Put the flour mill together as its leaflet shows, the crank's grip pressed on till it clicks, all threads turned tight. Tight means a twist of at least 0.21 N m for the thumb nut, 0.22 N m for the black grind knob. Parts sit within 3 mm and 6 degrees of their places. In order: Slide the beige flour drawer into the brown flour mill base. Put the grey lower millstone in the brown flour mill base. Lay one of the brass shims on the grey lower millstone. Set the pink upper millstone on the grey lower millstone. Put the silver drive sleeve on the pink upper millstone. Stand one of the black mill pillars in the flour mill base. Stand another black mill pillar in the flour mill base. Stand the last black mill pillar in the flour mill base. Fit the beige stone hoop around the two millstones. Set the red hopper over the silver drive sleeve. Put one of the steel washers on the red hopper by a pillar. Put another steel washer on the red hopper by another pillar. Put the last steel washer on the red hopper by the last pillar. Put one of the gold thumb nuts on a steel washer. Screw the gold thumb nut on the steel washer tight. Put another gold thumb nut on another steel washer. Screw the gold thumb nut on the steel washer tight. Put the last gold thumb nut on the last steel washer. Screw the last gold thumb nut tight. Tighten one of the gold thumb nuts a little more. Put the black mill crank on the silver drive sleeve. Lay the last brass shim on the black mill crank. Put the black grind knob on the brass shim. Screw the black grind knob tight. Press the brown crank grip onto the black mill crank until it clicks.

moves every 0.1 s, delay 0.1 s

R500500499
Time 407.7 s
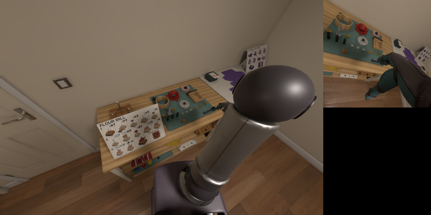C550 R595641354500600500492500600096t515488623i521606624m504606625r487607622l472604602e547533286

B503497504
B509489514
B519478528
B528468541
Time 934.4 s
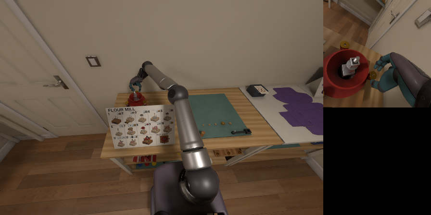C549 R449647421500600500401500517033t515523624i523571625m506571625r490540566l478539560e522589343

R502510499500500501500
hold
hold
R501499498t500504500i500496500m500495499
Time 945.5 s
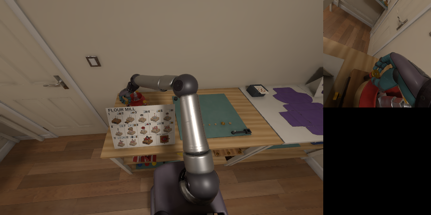C550 R429650391500600500402500519019t515530623i523564625m505563625r490541556l478542551e520567335

R502499500500513500500
R502499500500518500500
R502499500500520500500
R502499500500520499500
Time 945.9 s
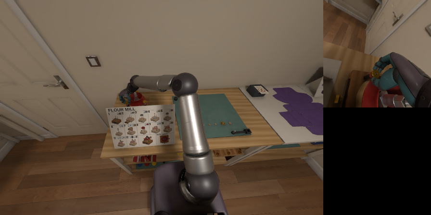C550 R429650391499600499405500532019t514530623i523564625m505563625r490543556l478542551e518564332

R502499500500520499500
R502499500501520499500
R502499500501520500500
R502499499501521500500
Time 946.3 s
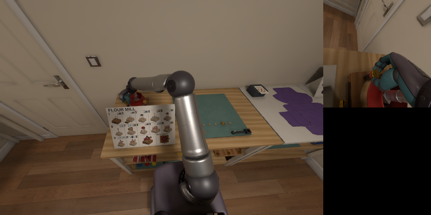C550 R429650391500600499415500552018t513530623i524564625m505562625r490543556l478542551e513558327

R501499499500520500500t507528489i497483494
R501499499500520500500
R501499499500520500500
R501499499500521500500t510529488m501487493
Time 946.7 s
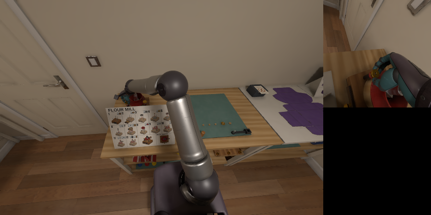C550 R429650391500600499428500569017t511530623i524564625m505561625r490543556l478542551e505554319

R501499499500520499500
R501499499500516499500
R501499498500512500500
R501499498500509500500t512529488
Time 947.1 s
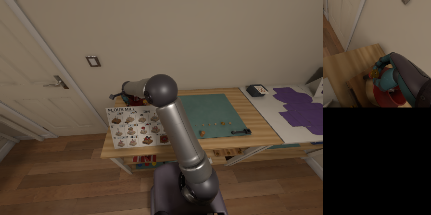C550 R429650391500600499443501582017t510530623i524564625m507561624r490543556l478542551e496553312

R501499498500508500500
R499499497500507500500t513528488i497482493
R497498496500507500500t512526489i497481493m499494498
R497498496500510500500
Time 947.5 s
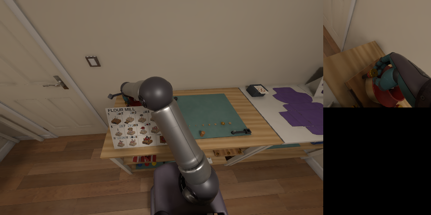C549 R436651391500600499452500588012t512533622i523565625m506555621r490543556l478542551e498554307

R497498496500514500500
R497499496500518500500t513526489m500497499
R496499496500518500500
R496498496500514500500t515526488i498480492
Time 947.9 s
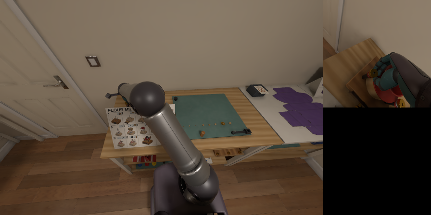C549 R436651391500600499466501594011t510533622i522564625m506554622r490543556l478542551e492554303

hold
R494498497
hold
Rt515524489
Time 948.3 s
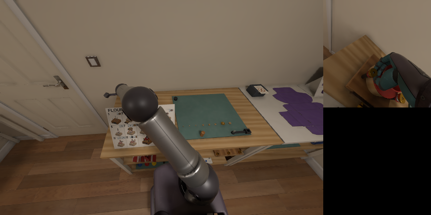C549 R437651391501600499476501597008t511535622i522564625m506553621r490543556l478542551e487556300

hold
R500499499500500500500
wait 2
R499499498t516524489i499480492m499500500
R501499499500500500500
hold
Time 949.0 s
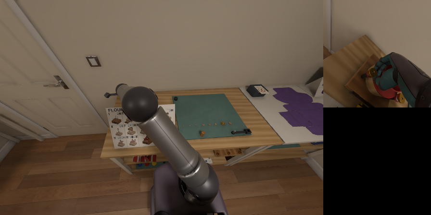C549 R438651392501600500475501597007t512536622i523563625m506553621r490543556l478542551e487556300

hold
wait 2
R501499499500500500500t515523489i496479491
hold
hold
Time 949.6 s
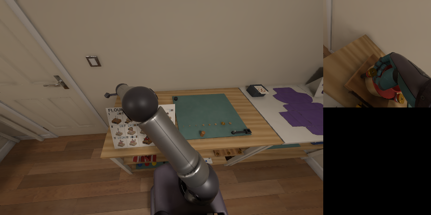C550 R432650392502600500474501597007t513536622i524563625m506553622r490543556l478542551e482555300

hold
Rt510514495i499488496
Rt502502499i500498499m500500501
Rt500498500i500502500m500502500
Rt500497500i500504500m500504500
Rt501492501i500508501m500512501r500499501l500499501
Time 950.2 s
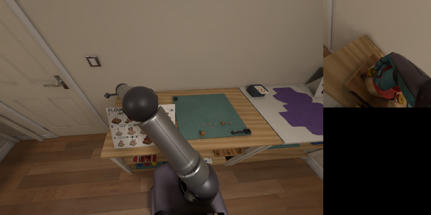C550 R432650392503600500473501596010t512534622i522565625m506554622r490543556l478542551e482555300

Rt503489502i501509501m500516503r500499502l501497503
Rt504489502i501504500m500517502r500498506l500499504
Rt502495502i501499500m500514502r500499504l500499504
R500499498500498501500m499509501r500497504l500500506
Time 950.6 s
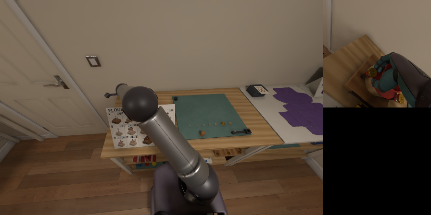C550 R432650392502600500474501597032t514524624i523573625m506569624r490542558l479539553e482555300

R495498497500494503500m500503501r500499505
R493497496500488503500m500496500
R493498497500482502500m500494500r500501503
R497498498500478501500m500495500l501500501
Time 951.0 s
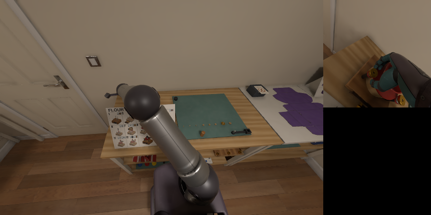C550 R431650392500600500469500595036t515522625i523570625m506576625r490540564l478539559e484554302

R500498499500476500500m500497500r500500501
R501498499500475500500
R501498499500475500500
R501498499500475501500
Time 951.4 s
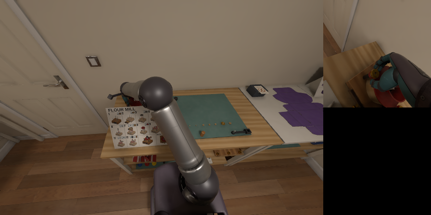C550 R429650391501600500446501584033t515522625i523570625m506571625r490540566l479539560e494553310

R501499499500475501500
R501499499501475501500
R501498499501474501500
R501498499500474501500
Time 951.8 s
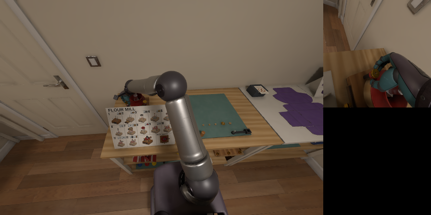C550 R429650391501600500425500566033t515522625i523570625m506571625r490540566l479539560e506555320

R502498500500475501500
R502498500500475501500
R501498499500476501500
R501499499500478501500
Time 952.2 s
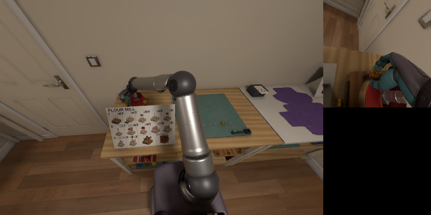C549 R435651391500600500409500542033t515522625i523570625m506571625r490540566l479539560e521561328

R501499499500483500500
R502499499500488500500
hold
hold
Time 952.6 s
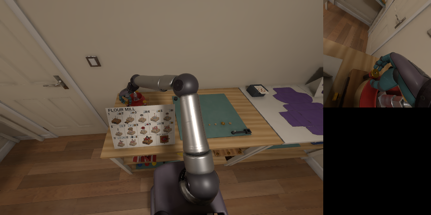C549 R435651391500600500402500521033t515522625i523570625m506571625r490540566l479539560e526567333

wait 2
R501499500
Rt499500499
R500499499
R499499499t499504499i500497500m500497500
Rt499504500i500495500m500495500
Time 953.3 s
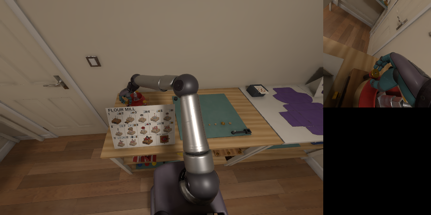C550 R429650391500600500402500519032t516523624i523570625m506571625r490540566l479539560e520567335

hold
Rt500503501i500495500m500495500
R501499498t500503500i500495500m500495500
Rt500499500i501500500m500495500
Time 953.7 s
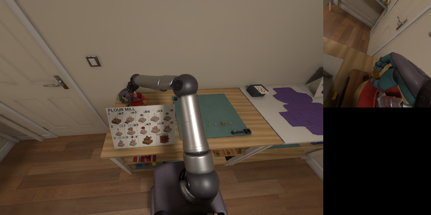C549 R435651391500600500402500520024t515527625i524566626m506565625r490540566l479539560e525568334

Rt500504499i500497499m500499499
Rt502517495i499492497m500494497r500500498l500500498
Rt503526492i498487496m500490495r500500497
Rl501500497
Rt502522493m499489496r500500497
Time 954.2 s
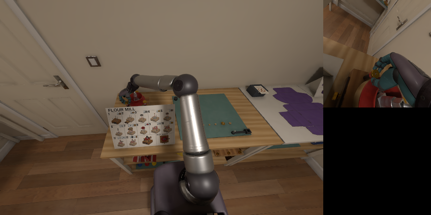C549 R435651391500600500402500520020t515529624i524564625m506563625r490540564l479539558e525568334

Rr500500497l501500497
hold
R501499499t502522492m500490496r500500497l500500498
Rr500500497l500500498
hold
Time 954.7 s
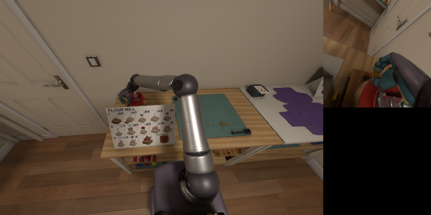C549 R435651391500600500402500520019t515529624i524564625m505563625r490540561l479539555e525568334

Rr500501498l500501498
R500499498
hold
Rr499501499l500501499
Rt503526491i498487496m500489495
R500499498t503529489i497485495m500487494r499501499l500501499
Rt504532487i497484494m500486493r500501499
hold
R500499498500502500500r500502499
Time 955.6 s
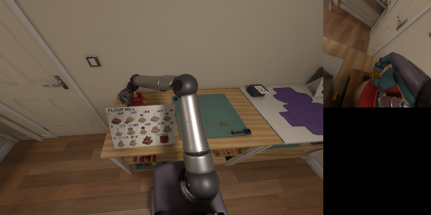C549 R435651390500600500402500520018t515529624i523563625m506562624r490542556l478542551e525568334

R500499498500508500500
R500499498500513500500
R500499499500517500500
R500499499500519500500
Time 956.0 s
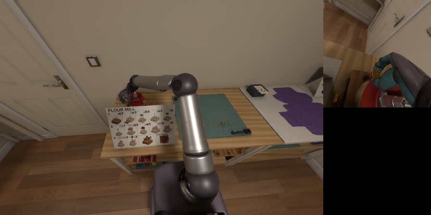C549 R434651390500600500404500529018t513529624i524563625m506562624r490543556l478542551e524566332

R500499499500520500500
R501499499500521501500
R501499499501521501500t510532487
R501499500501521500500
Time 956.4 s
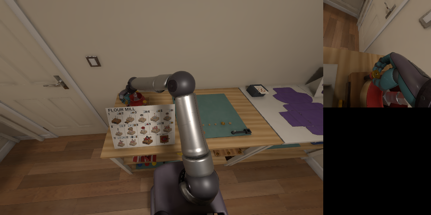C549 R434651390500600500413500549018t509530624i524561625m506563625r490543556l478542551e519561327

R501499500501520500500t513532486m499484493
R501499500500519500500
R502499500500515500500t515532486i497487495
R501499500500512500500
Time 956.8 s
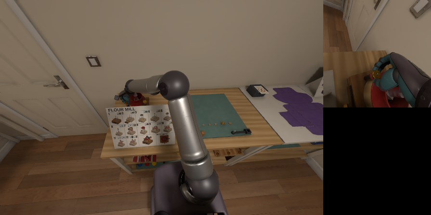C550 R428650391500600500425500566017t508530623i524561624m506563625r490543556l478542551e507555321

R502499500500509500500t516532486
R501499499500499500500
Rt518532486i497486495
hold
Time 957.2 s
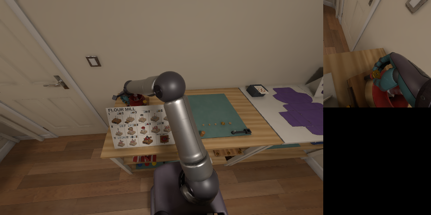C550 R428650391500600500428500570017t509530623i524561624m505564625r490543556l478542551e503554317

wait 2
Rt512527490i497488496m500487495
Rt505511497i499495498m500495498
Rt500499500i500501500m500501500
Rt500497500i500503500m500503500
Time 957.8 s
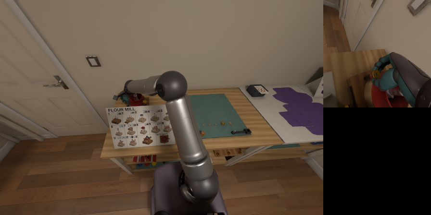C549 R434651390500600500427500568019t511529624i524562625m506564625r490543556l478542551e510555318

Rt500496500i500505500m500505500
Rt503495500i500507500m500507500r500499502l500499503
Rt504495500m500504500r500498506
Rt503498500i499504500r500498504l501498506
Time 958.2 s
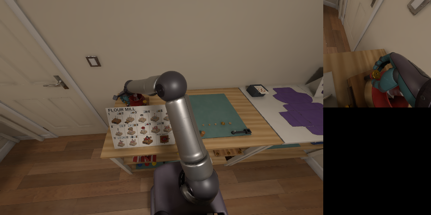C550 R428650390500600500427500568030t512524624i524568625m506570625r490543557l478541552e504554318

R502497499m501499500r500497504
R502486499r500498504l500500503
R502471499l500500502
R503455499500502500500l500500502
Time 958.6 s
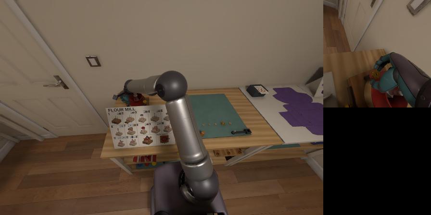C550 R428648390500600500427500568033t514522624i523570625m506570625r490539563l478540557e505554318

R506446499500504500500t501500500i500501500r500501502
R514446500500510500500t501505500i500499500m500498500r500501501
R522451501500516500500t501501500i500500501m500499500r500501501
R529461501500521500500t501506499i500498500m500497499r500501499l500500499
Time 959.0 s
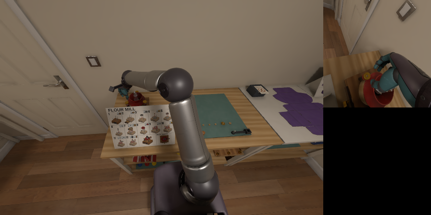C550 R431632391500600500431500573030t515524624i523571625m507569625r490540565l478539559e507548312

R533472501500523500500t500498500i500501500m500502500r500500501l500499500
R535481501500524500500
R536488501500525500500t499496501i500501500
R536492501500525500500
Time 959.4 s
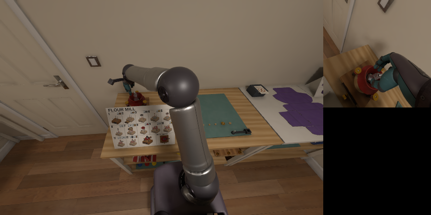C550 R441623392499600500452500588031t515524624i523571625m507570625r490540566l478539559e507542303

R535495501500526500500
R535499502500526499500
R535505502501525499500
R534516502501524499500
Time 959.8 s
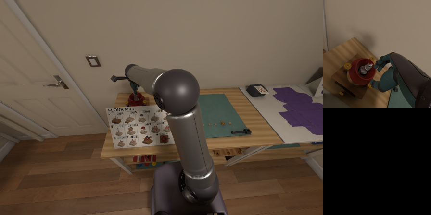C549 R458623392499600500480500598033t515522624i523571625m507571625r490540566l478539559e510540295

R533528501500523500500
R525541500500518500500
R517549500500512500500
R508547500
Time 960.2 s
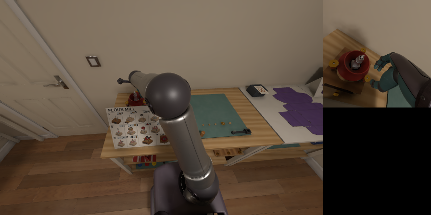C549 R467633393500600500504500600033t515522624i523571625m507571625r490540566l478539559e506541293

R504538499
R502524499
hold
hold
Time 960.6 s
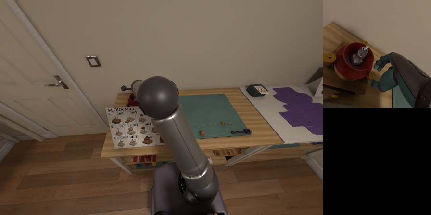C550 R463644393500600500506500600033t515522624i523571625m507571625r490540566l478539559e494544296

hold
hold
R501505499
R501510499
R502515499
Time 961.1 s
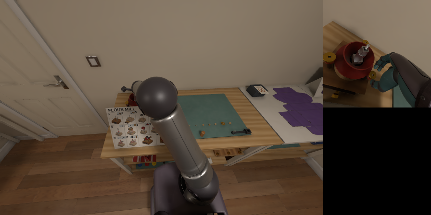C550 R463644393500600500506500600033t515522624i523571625m507571625r490540566l478539559e494545297

R502514500500499500500
R502510500
hold
R501501499
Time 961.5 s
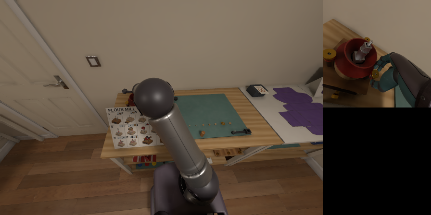C550 R463649393500600500506500600033t515522624i523571625m507571625r490540566l478539559e492547298

Rt500506500i500496500m500496500
hold
Ri500496500m500496500
Rt500504500i500496500m500496500
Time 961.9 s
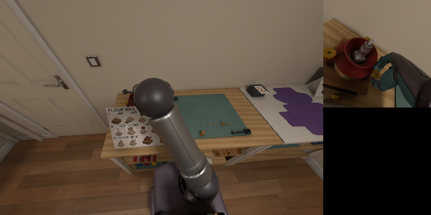C550 R463650393500600500505500600027t515526624i523568625m507568625r490540566l478539559e492547298

Rt500504500i500496500m500496500
Rt500499500i500501500m500498500
Rt501512497i499495499m499495498r500500499l501501499
Rt503524491i498489496m499490495r500500497l501501498
Rt503529489i498486496m499488495l501501497
Rt503522492i499489497m500490496r500500497
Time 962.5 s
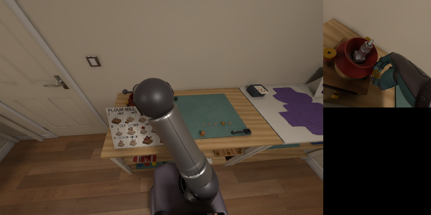C550 R463650393500600500505500600020t515530624i523565625m506565625r490540564l479539558e492547298

Rt503524491i499487496m500489495r500500497l501500498
Rt504526490m500487495r500500497l500500498
Ri498486496r500500497l500500498
Rt504527490r500500497l500500498
Rt504528489l500501498
